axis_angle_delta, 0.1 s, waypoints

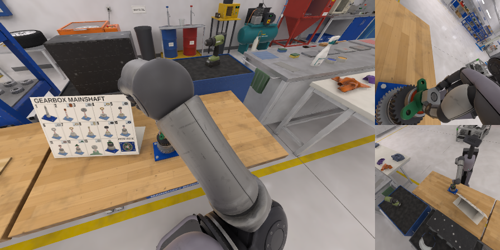R 463 -165 183, -1 0 -100, -87 -50 1, 15, tips 12 21 104, 12 57 105, 6 38 53, -8 36 47. Base. Head -35 48. Camera 116 -47 584, 55 -38 -74, -58 -82 0

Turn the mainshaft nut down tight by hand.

position: 0.1 0.0 0.0; rotation: 0.06 -0.46 0.89 1.1; gripper: 1.9; thumb: 0.0 -0.4 0.0; index: 0.0 0.4 0.0; middle: 0.0 0.0 0.0; ring: 0.0 -0.1 0.1
base: 0.0 0.0 0.0
head: 0.1 0.0
